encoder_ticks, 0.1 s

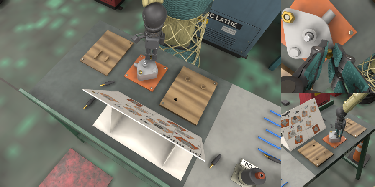R joints 153 2 21 117 163 40 110, 622 -64 84, 0 0 -100, -98 -20 0, 13. Torso joints 526. Camera 1184 45 824, -43 -12 -89, -27 96 0
3794,2069,2283,3382,3901,2499,3294,13,526

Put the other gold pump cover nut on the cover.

3798,2057,2277,3384,3916,2489,3533,0,526
